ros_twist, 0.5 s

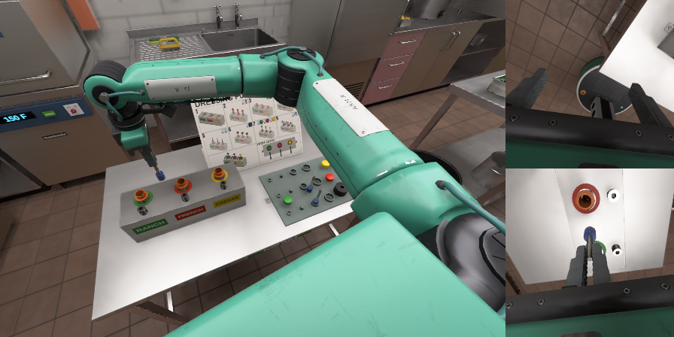R 586 36 257, 0 0 -100, -100 8 0, 8. L 449 393 275, 0 0 -100, 26 -97 0, 110. Base. Head -27 48. Camera 125 -34 650, 59 -30 -75, -46 -89 0

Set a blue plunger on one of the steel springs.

right_twist: {linear: {x: 0.015, y: 0.138, z: -0.024}, angular: {x: 0.00, y: 0.00, z: 0.00}}
right_gripper: {position: 0.006}
left_twist: {linear: {x: 0.000, y: 0.001, z: 0.000}, angular: {x: 0.00, y: 0.00, z: 0.00}}
left_gripper: {position: 0.110}
cmd_vel: {linear: {x: 0.000, y: 0.000}, angular: {z: 0.000}}
head: {pan: 0.00, tilt: 0.00}
